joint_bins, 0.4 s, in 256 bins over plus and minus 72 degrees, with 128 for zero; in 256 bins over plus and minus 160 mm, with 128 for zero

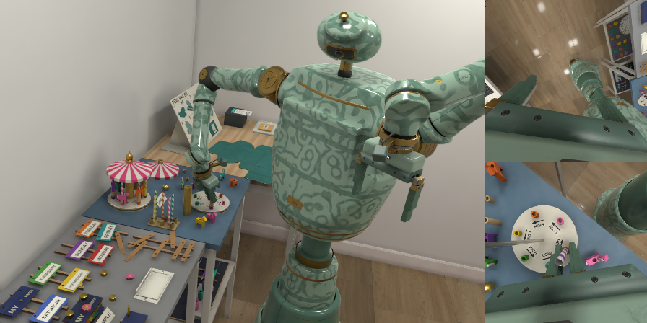R joints 33 83 -94 113 85 -64 55, 110 -431 62, -38 1 -93, 1 100 0, 13. L joints 9 140 0 125 161 -83 47, 300 350 502, 0 0 -100, 0 -100 0, 110. Torso joints 467. Base. Camera 1086 779 948, -61 -67 -42, -76 64 11

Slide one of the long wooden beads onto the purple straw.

128 128 128 128 128 128 128 65 128 128 128 128 128 128 128 255 128 128 128 128
